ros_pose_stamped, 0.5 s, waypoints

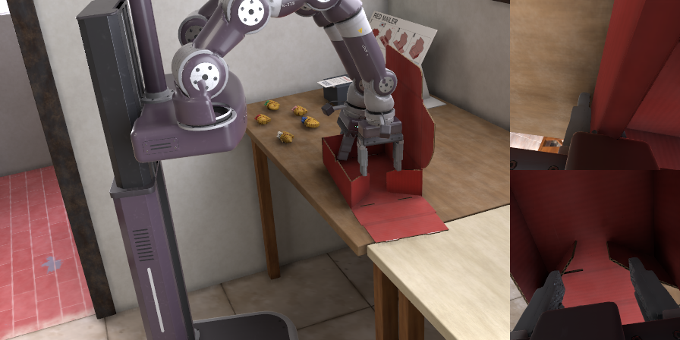R 463 -99 86, -1 0 -100, 100 6 -1, 76. L 409 123 33, -33 5 -94, 6 -100 -7, 14. Base. Camera 122 -1425 754, 2 90 -43, 99 -8 -11
right_pose: {position: {x: 0.4632, y: -0.0994, z: 0.0864}, orientation: {x: -0.685, y: -0.728, z: 0.003, w: 0.005}}
right_gripper: {position: 0.0762}
left_pose: {position: {x: 0.4091, y: 0.1229, z: 0.0334}, orientation: {x: -0.985, y: -0.037, z: 0.164, w: 0.030}}
left_gripper: {position: 0.0138}
base: {forward: 0.0000, left: 0.0000, turn_left: 0.000}

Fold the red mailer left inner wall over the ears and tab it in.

right_pose: {position: {x: 0.4625, y: -0.0977, z: 0.0791}, orientation: {x: -0.687, y: -0.726, z: 0.001, w: 0.006}}
right_gripper: {position: 0.0759}
left_pose: {position: {x: 0.4076, y: 0.1236, z: 0.0172}, orientation: {x: -0.981, y: -0.045, z: 0.186, w: 0.037}}
left_gripper: {position: 0.0126}
base: {forward: 0.0001, left: 0.0001, turn_left: 0.000}
